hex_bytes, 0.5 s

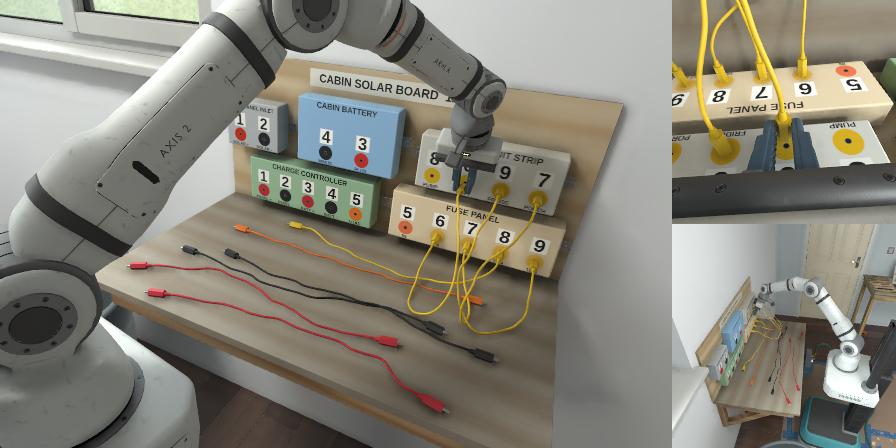R 277 340 814, 17 91 38, -90 -1 43, 15. Camera 547, 3 48 88, 100 -6 0

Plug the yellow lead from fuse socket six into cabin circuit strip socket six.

71880086580981A7FBFFF
